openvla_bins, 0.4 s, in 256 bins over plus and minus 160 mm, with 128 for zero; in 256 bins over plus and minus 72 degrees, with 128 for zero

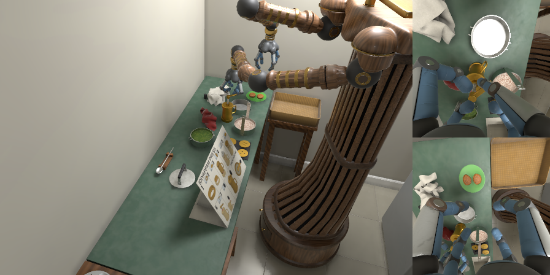R 398 -481 2026, -1 77 64, 38 60 -71, 83, tips 0 -51 179, 51 0 179, 0 51 179, -51 0 179. L 179 -288 1981, -2 77 64, 92 -24 31, 14, tips 0 -1 179, 35 0 132, 0 -34 132, -34 0 132. Base. Camera 1246, 1 -76 -65

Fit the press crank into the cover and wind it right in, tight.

128 128 127 128 128 128 108 128 128 128 128 128 128 128 128 128 128 128 128 121 163 90 128 130 130 20 128 129 128 128 128 128 128 128 128 128 128 128 128 128 128
